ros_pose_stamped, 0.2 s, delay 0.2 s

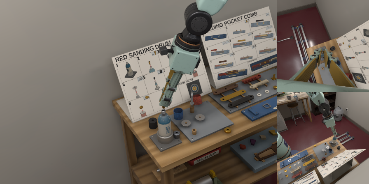R 708 -364 202, 32 -17 -93, -47 -88 0, 12. Camera 1191 562 994, -31 -75 -58, -89 44 -10
pose: {position: {x: 0.7083, y: -0.3644, z: 0.2017}, orientation: {x: 0.953, y: -0.241, z: 0.178, w: 0.044}}
gripper: {position: 0.0122}

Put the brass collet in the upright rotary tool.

pose: {position: {x: 0.7096, y: -0.3646, z: 0.1911}, orientation: {x: 0.953, y: -0.241, z: 0.178, w: 0.044}}
gripper: {position: 0.0093}
